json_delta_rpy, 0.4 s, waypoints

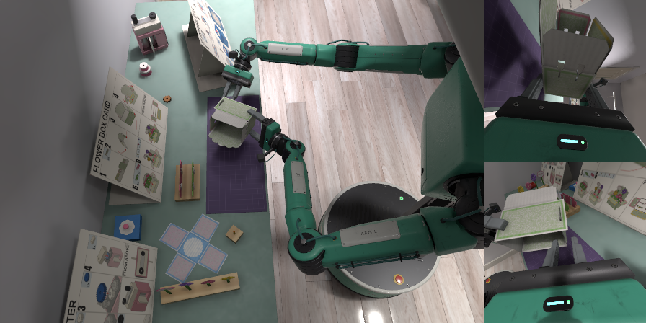R 800 -160 923, 19 90 -40, 98 -21 -2, 26. L 695 -81 924, 84 -52 -11, -3 -26 97, 81. Base. Camera 535 608 1989, 13 -44 -89, -97 -23 -2

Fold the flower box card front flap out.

{"right": {"position": {"x": -2.7, "y": -31.5, "z": 50.0}, "rotation": {"roll": -10.3, "pitch": 1.8, "yaw": 0.2}, "grip": 0.08}, "left": {"position": {"x": -8.2, "y": 34.0, "z": -5.0}, "rotation": {"roll": 10.3, "pitch": -4.4, "yaw": -3.4}, "grip": 0.69}, "base": {"forward": 0.0, "left": -0.3, "turn_left": 0.0}}
